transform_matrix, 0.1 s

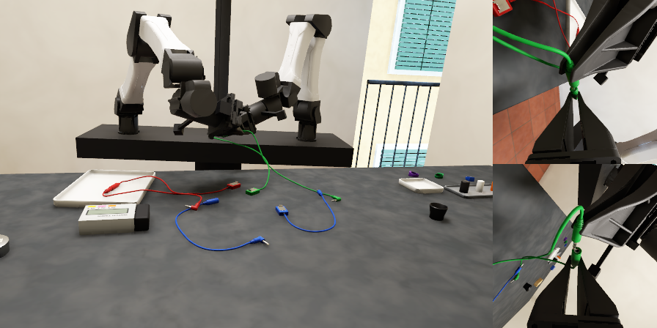R 375 56 939, -41 86 -31, -52 6 85, 9. L 339 21 925, 39 -84 -37, 11 -35 93, 7. Camera 1258 19 1109, -96 6 -28, 5 100 5
right matrix: -0.747 -0.523 -0.409 0.375 -0.512 0.061 0.857 0.056 -0.423 0.850 -0.314 0.939; gripper: 0.009
left matrix: 0.913 0.111 0.393 0.339 0.406 -0.351 -0.844 0.021 0.044 0.930 -0.365 0.925; gripper: 0.007

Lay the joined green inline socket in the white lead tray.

right matrix: -0.747 -0.524 -0.409 0.375 -0.512 0.061 0.857 0.056 -0.424 0.850 -0.314 0.939; gripper: 0.000
left matrix: 0.888 0.106 0.448 0.340 0.456 -0.341 -0.822 0.018 0.066 0.934 -0.351 0.929; gripper: 0.000
